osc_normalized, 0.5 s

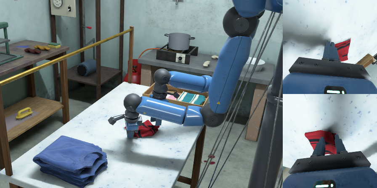R 400 90 56, 4 5 -100, -81 59 0, 34. L 480 206 23, 19 -37 -91, 51 -75 42, 2. Base. Camera -33 1347 759, 35 -85 -39, -92 -40 5

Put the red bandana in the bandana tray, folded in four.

[-0.019, 0.036, -0.027, -0.007, 0.007, 0.005, 0.34, 0.000, 0.000, 0.000, 0.000, 0.000, 0.000, 1.00, 0.000, 0.000, 0.000]
